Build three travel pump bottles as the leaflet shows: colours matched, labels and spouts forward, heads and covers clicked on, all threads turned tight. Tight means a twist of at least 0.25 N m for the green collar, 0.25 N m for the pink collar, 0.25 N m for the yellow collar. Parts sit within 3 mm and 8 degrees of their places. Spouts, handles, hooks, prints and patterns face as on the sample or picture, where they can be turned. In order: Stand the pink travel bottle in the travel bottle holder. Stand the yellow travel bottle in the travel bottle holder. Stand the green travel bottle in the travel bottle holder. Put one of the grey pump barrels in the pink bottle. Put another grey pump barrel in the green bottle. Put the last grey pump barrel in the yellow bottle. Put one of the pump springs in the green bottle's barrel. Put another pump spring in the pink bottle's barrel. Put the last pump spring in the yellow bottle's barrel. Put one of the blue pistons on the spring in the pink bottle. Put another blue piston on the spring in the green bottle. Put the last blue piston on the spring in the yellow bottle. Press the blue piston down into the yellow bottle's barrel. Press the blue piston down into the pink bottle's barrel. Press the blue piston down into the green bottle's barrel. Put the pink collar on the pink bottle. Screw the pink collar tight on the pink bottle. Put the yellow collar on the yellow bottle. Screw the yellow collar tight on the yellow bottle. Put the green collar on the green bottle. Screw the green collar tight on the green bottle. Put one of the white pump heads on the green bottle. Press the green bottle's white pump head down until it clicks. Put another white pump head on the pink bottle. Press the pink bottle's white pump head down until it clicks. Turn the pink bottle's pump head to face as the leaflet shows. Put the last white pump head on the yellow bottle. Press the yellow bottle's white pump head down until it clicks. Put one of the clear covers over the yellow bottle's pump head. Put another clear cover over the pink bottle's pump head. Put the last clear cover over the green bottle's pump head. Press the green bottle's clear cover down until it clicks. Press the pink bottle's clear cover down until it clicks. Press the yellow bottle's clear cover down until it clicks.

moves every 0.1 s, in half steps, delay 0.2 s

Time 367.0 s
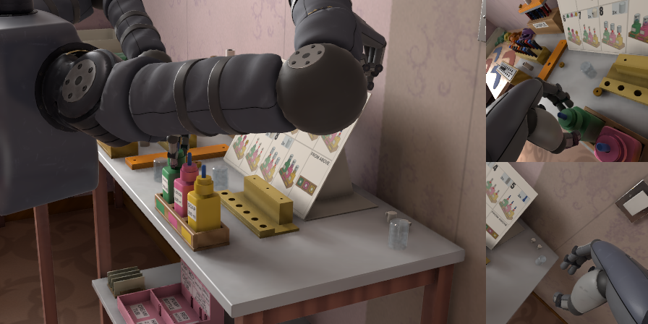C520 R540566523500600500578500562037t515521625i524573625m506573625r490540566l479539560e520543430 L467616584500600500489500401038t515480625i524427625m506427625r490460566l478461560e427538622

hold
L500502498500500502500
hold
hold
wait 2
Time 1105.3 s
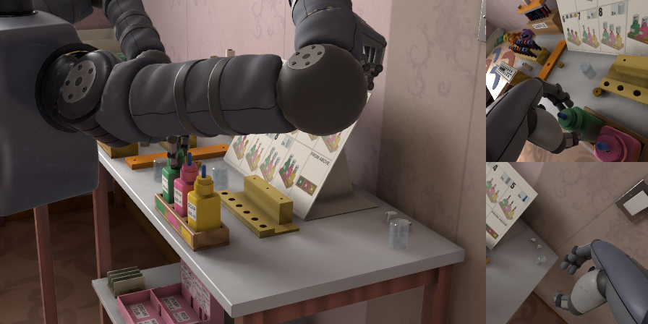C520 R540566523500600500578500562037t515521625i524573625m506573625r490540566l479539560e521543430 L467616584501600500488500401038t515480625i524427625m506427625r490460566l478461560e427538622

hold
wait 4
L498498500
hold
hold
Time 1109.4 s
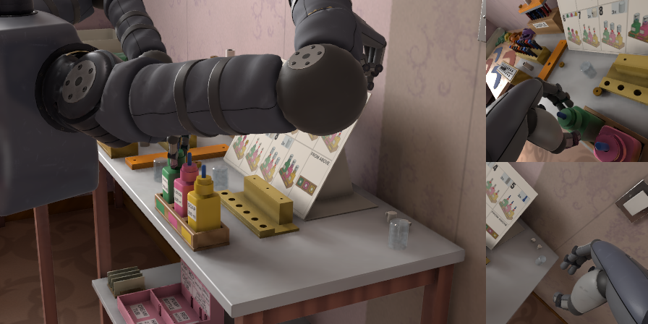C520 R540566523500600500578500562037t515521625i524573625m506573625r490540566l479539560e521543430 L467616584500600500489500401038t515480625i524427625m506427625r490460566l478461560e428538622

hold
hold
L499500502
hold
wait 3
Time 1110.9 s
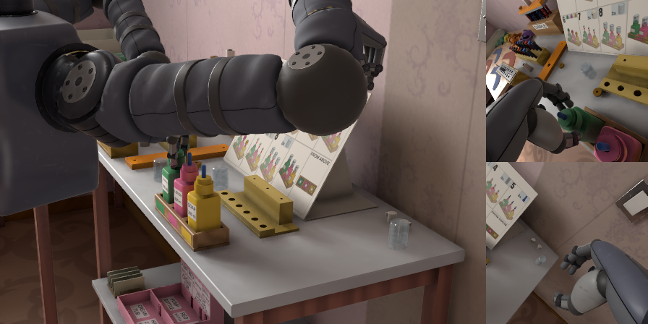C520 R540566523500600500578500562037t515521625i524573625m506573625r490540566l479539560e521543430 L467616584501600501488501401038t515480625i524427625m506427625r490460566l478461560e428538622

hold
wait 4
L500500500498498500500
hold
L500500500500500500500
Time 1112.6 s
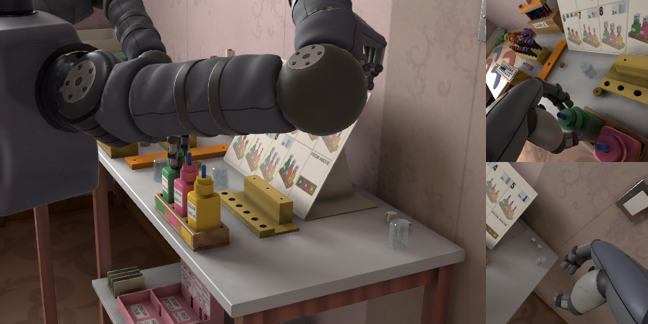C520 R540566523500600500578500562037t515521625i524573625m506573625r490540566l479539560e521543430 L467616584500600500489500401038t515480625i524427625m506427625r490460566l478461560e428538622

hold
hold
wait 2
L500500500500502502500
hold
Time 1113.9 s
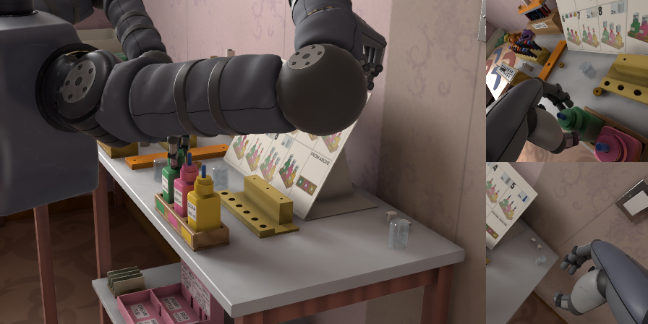C520 R540566523500600500578500562037t515521625i524573625m506573625r490540566l479539560e521543430 L467616584499600500488500401038t515480625i524427625m506427625r490460566l478461560e428538622

hold
hold
L498500500
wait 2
L500500500
hold
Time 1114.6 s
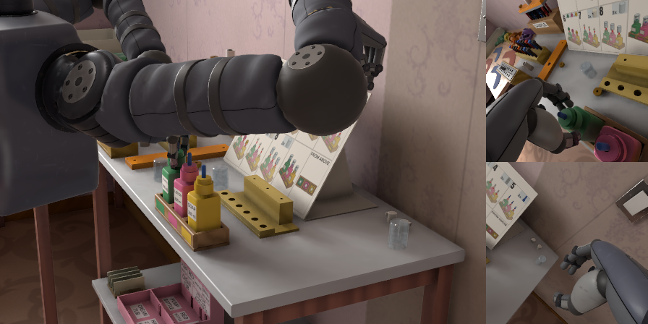C520 R540566523500600500578500562037t515521625i524573625m506573625r490540566l479539560e521543430 L467616584500600500489500401038t515480625i524427625m506427625r490460566l478461560e428538622

hold
hold
hold
hold
hold
L500502500
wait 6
L500498502
hold
L498498500
hold
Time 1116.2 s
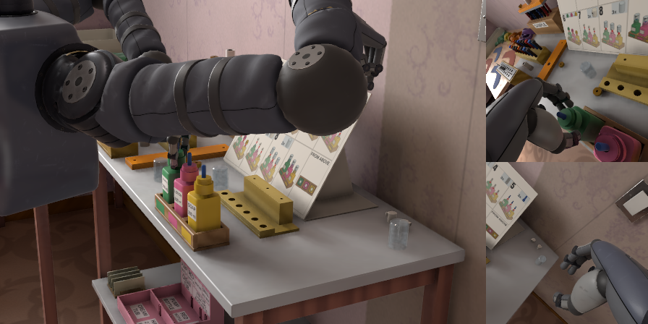C520 R540566523500600500578500562037t515521625i524573625m506573625r490540566l479539560e521543430 L467616584500600500489500401038t515480625i524427625m506427625r490460566l478461560e428538622

hold
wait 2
L500500500500502502500
hold
hold
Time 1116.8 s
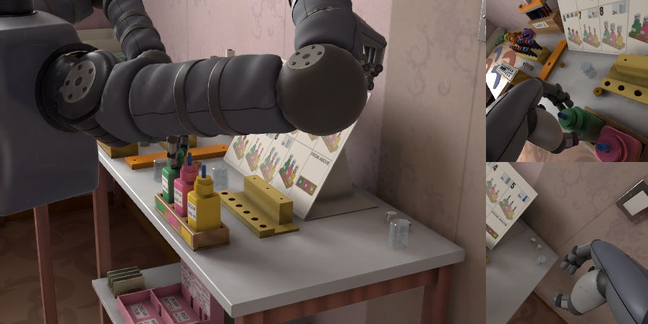C520 R540566523500600500578500562037t515521625i524573625m506573625r490540566l479539560e521543430 L467616584500600500489500401038t515480625i524427625m506427625r490460566l478461560e427538622

hold
hold
L500502500
L501502498500498498500
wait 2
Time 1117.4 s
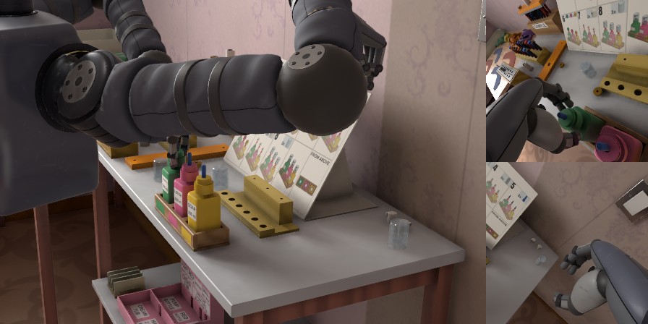C520 R540566523500600500578500562037t515521625i524573625m506573625r490540566l479539560e521543430 L467616584499600500488500401038t515480625i524427625m506427625r490460566l478461560e428538622

hold
hold
hold
L499498502
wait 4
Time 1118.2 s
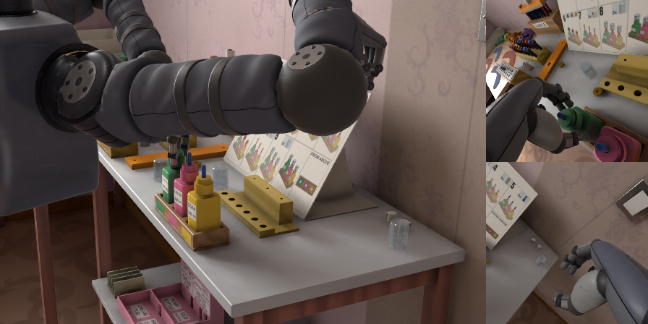C520 R540566523500600500578500562037t515521625i524573625m506573625r490540566l479539560e521543430 L467616584500600500489500401038t515480625i524427625m506427625r490460566l478461560e427538622

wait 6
L498500499500502502500
hold
hold
hold
hold
hold
L500500500500498498500
L502500501
hold
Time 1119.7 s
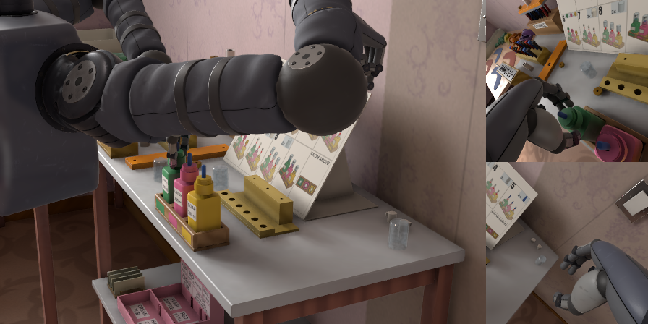C520 R540566523500600500578500562037t515521625i524573625m506573625r490540566l479539560e521543430 L467616584499600500488500401038t515480625i524427625m506427625r490460566l478461560e428538622

hold
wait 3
L498500499
hold
hold
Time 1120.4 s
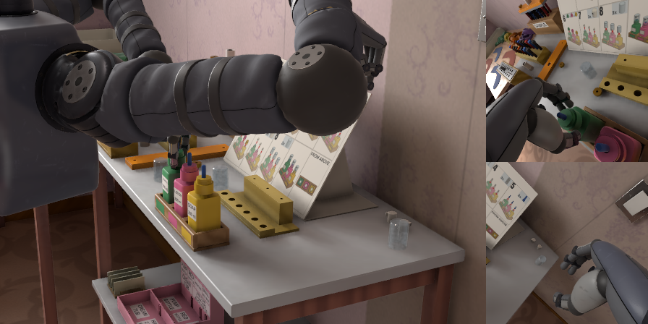C520 R540566523500600500578500562037t515521625i524573625m506573625r490540566l479539560e521543430 L467616584500600500489500401038t515480625i524427625m506427625r490460566l478461560e428538622

hold
hold
hold
hold
L500500502
hold
L500500500
hold
hold
L500500500
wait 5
L500500500500502502500
hold
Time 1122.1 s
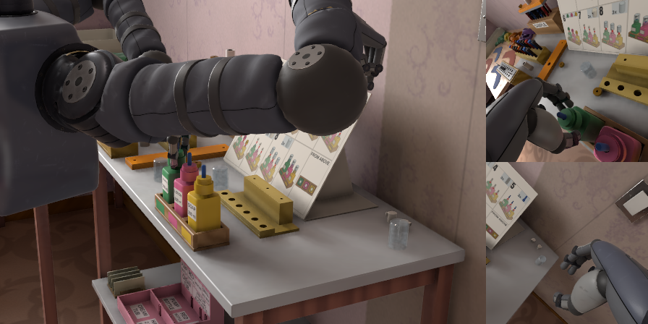C520 R540566523500600500578500562037t515521625i524573625m506573625r490540566l479539560e521543430 L467616584500600500489500401038t515480625i524427625m506427625r490460566l478461560e428538622

L500498500
hold
hold
hold
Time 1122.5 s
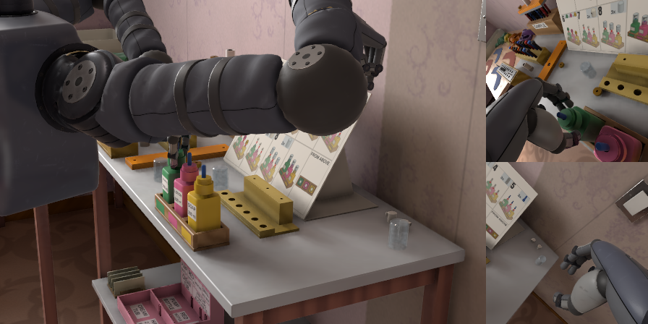C520 R540566523500600500578500562037t515521625i524573625m506573625r490540566l479539560e521543430 L467616584499600500488500401038t515480625i524427625m506427625r490460566l478461560e428538622

hold
hold
L498500500500498498500
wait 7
L500502498
Le501492498
L500500500
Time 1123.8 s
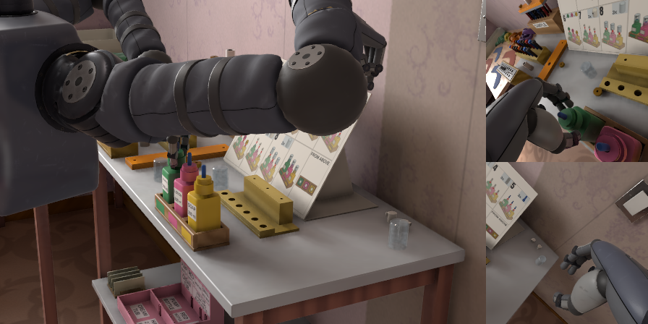C520 R540566523500600500578500562037t515521625i524573625m506573625r490540566l479539560e521543430 L467616584500600500489500401038t515480625i524427625m506427625r490460566l478461560e427538622

hold
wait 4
L500498500
hold
hold
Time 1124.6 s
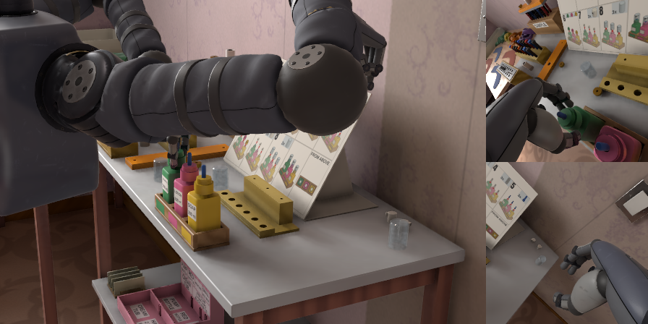C520 R540566523500600500578500562037t515521625i524573625m506573625r490540566l479539560e521543430 L467616584500600500489500401038t515480625i524427625m506427625r490460566l478461560e428537622

hold
hold
hold
L499500502
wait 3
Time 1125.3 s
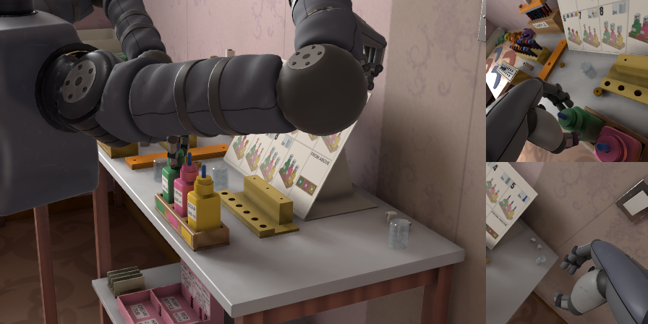C520 R540566523500600500578500562037t515521625i524573625m506573625r490540566l479539560e520543430 L467616584500600500489500401038t515480625i524427625m506427625r490460566l478461560e428537622

hold
hold
L500502500500502500500
L500502498
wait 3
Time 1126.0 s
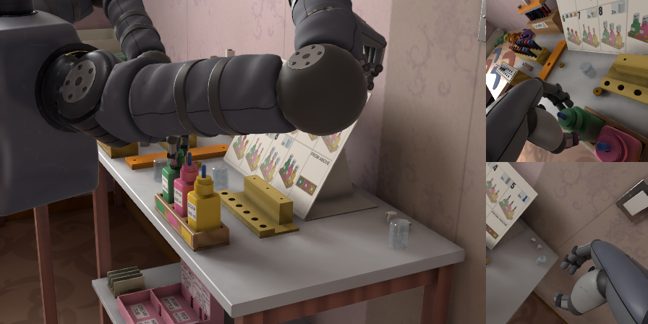C520 R540566523500600500578500562037t515521625i524573625m506573625r490540566l479539560e520543430 L467616584500600500488500401038t515480625i524427625m506427625r490460566l478461560e427537622

hold
hold
L502498500
L502498500500498500500
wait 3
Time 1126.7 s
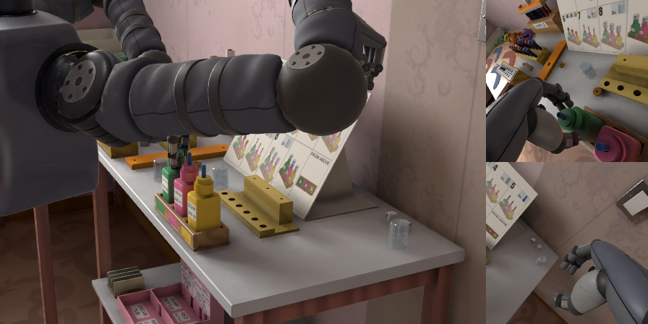C520 R540566523500600500578500562037t515521625i524573625m506573625r490540566l479539560e521543430 L467616584500600500489500401038t515480625i524427625m506427625r490460566l478461560e428537622

hold
hold
L498500500
hold
hold
hold
hold
hold
L500500502
hold
hold
hold
hold
hold
L500500498
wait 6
L498500500
hold
hold
hold
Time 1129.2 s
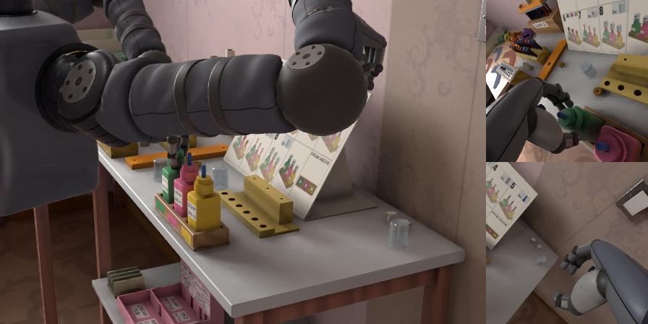C520 R540566523500600500578500562037t515521625i524573625m506573625r490540566l479539560e521543430 L467616584500600500489500401038t515480625i524427625m506427625r490460566l478461560e428537622

hold
hold
hold
L502500500
L502500500500502500500
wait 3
L498498500
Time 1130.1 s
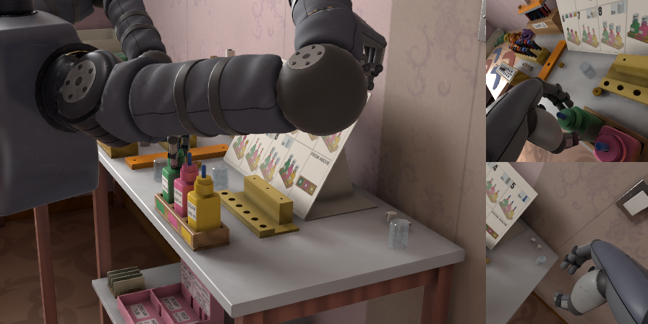C520 R540566523500600500578500562037t515521625i524573625m506573625r490540566l479539560e521543430 L467616584500600500488500401038t515480625i524427625m506427625r490460566l478461560e428537622

hold
L498498500500498500500
hold
L500500500
hold
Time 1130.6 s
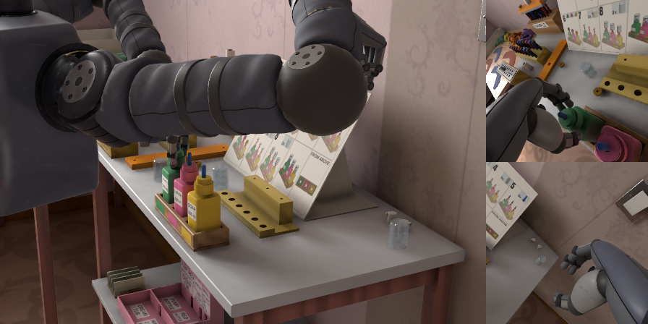C520 R540566523500600500578500562037t515521625i524573625m506573625r490540566l479539560e521543430 L467616584500600500489500401038t515480625i524427625m506427625r490460566l478461560e427537622

hold
hold
hold
hold
L500502500
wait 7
L500498500
hold
hold
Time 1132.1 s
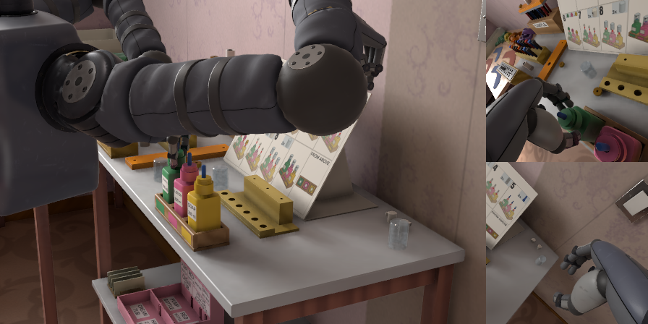C520 R540566523500600500578500562037t515521625i524573625m506573625r490540566l479539560e521543430 L467616584500600500489500401038t515480625i524427625m506427625r490460566l478461560e428537622

L500500500
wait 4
L500502500500502500500
hold
hold
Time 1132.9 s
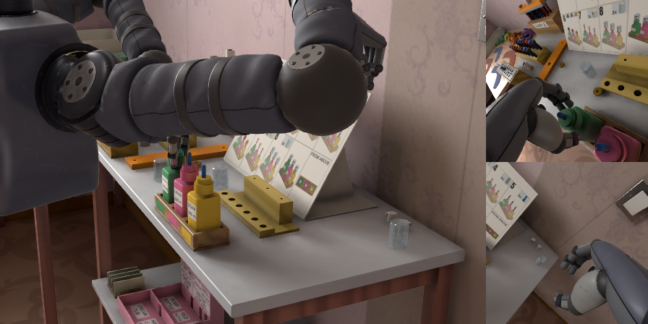C520 R540566523500600500578500562037t515521625i524573625m506573625r490540566l479539560e521543430 L467616584500600500489500401038t515480625i524427625m506427625r490460566l478461560e428537622

hold
hold
hold
L498498500
L498498500500498498500
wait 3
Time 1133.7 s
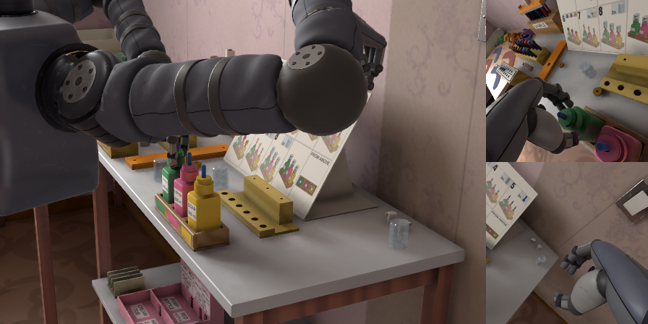C520 R540566523500600500578500562037t515521625i524573625m506573625r490540566l479539560e521543430 L467616584500600500488500401038t515480625i524427625m506427625r490460566l478461560e427537622

hold
L500500500500500502500
hold
hold
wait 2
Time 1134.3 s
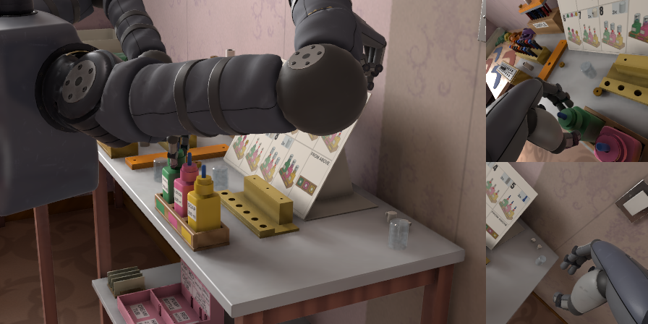C520 R540566523500600500578500562037t515521625i524573625m506573625r490540566l479539560e521543430 L467616584500600500489500401038t515480625i524427625m506427625r490460566l478461560e428537622

L500500500
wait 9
L500500500500502500500
hold
L500498500
hold
hold
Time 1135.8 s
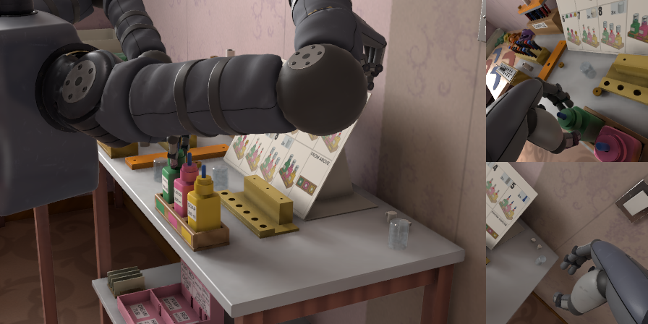C520 R540566523500600500578500562037t515521625i524573625m506573625r490540566l479539560e521543430 L467616584500600500488500401038t515480625i524427625m506427625r490460566l478461560e428537622

hold
hold
hold
L500502500
L500502500500498500500
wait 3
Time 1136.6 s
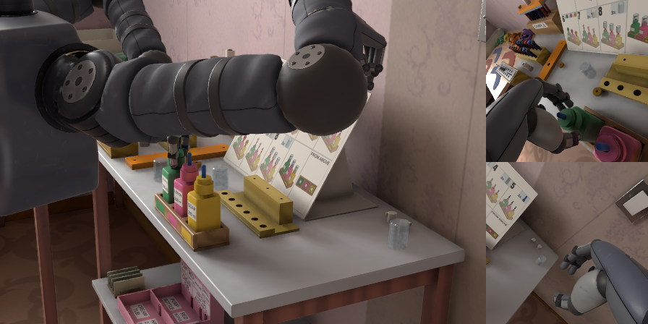C520 R540566523500600500578500562037t515521625i524573625m506573625r490540566l479539560e521543430 L467616584500600500488500401038t515480625i524427625m506427625r490460566l478461560e428537622

hold
L498500499
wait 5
L500498502
L500498502500500498500
hold
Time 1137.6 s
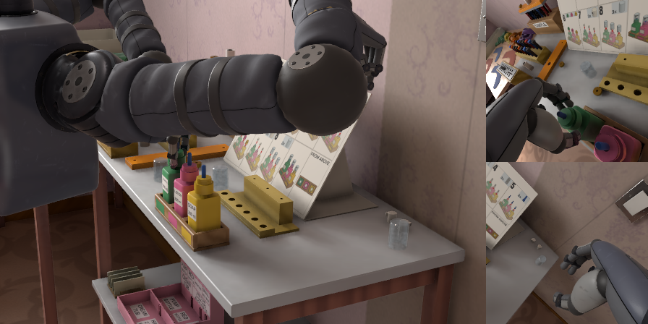C520 R540566523500600500578500562037t515521625i524573625m506573625r490540566l479539560e521543430 L467616584500600500489500401038t515480625i524427625m506427625r490460566l478461560e428538622

hold
hold
hold
L498500500
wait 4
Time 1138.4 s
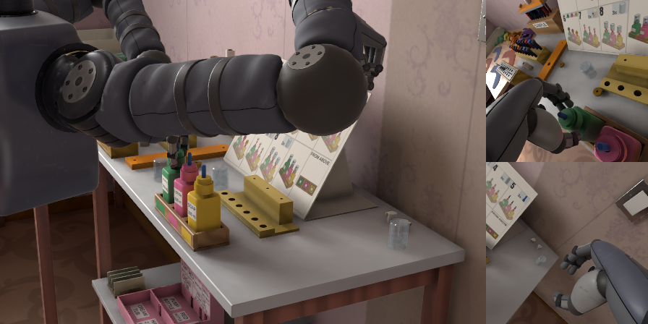C520 R540566523500600500578500562037t515521625i524573625m506573625r490540566l479539560e521543430 L467616584501600500489500401038t515480625i524427625m506427625r490460566l478461560e427537622

hold
L500500500500500502500
hold
L502502500
hold
L500500500
hold
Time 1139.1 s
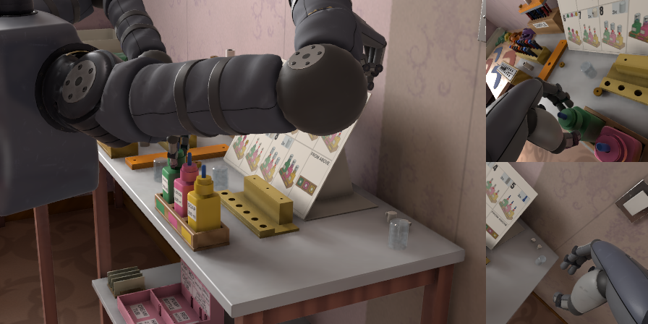C520 R540566523500600500578500562037t515521625i524573625m506573625r490540566l479539560e521543430 L467616584500600500489500401038t515480625i524427625m506427625r490460566l478461560e428538622

hold
hold
hold
hold
L498498499
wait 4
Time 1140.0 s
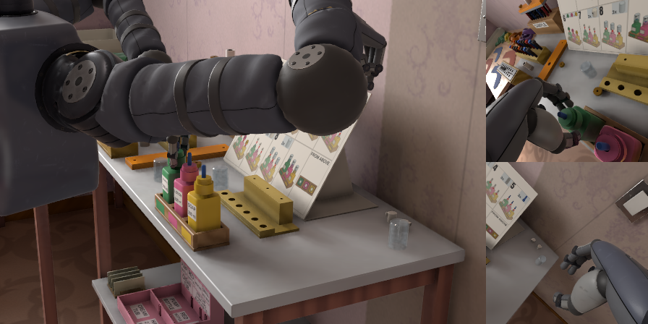C520 R540566523500600500578500562037t515521625i524573625m506573625r490540566l479539560e521543430 L467616584500600500489500401038t515480625i524427625m506427625r490460566l478461560e428537622

hold
L500500502500502500500
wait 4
L500502500
hold
L500502498500498500500
L500500498
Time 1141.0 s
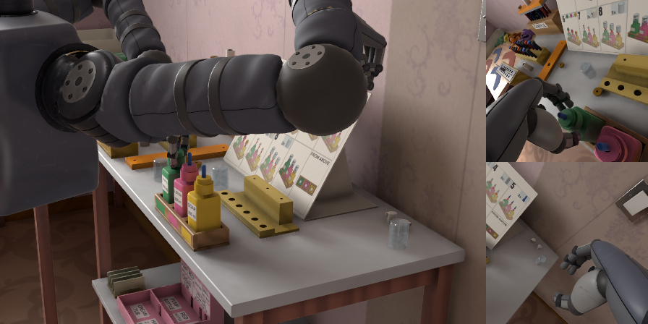C520 R540566523500600500578500562037t515521625i524573625m506573625r490540566l479539560e520543430 L467616584500600500488500401038t515480625i524427625m506427625r490460566l478461560e427538622

hold
hold
hold
hold
hold
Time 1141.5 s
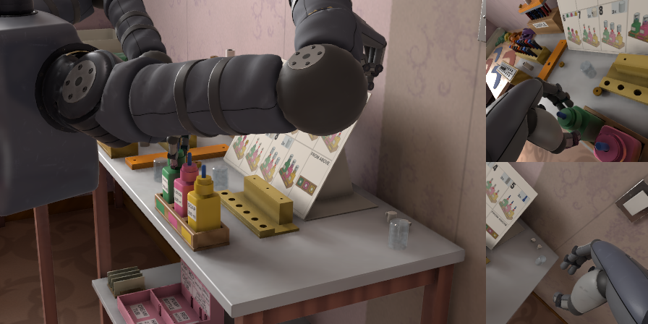C520 R540566523500600500578500562037t515521625i524573625m506573625r490540566l479539560e521543430 L467616584500600500489500401038t515480625i524427625m506427625r490460566l478461560e428538622

L500498502
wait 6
L498500499500500498500
hold
hold
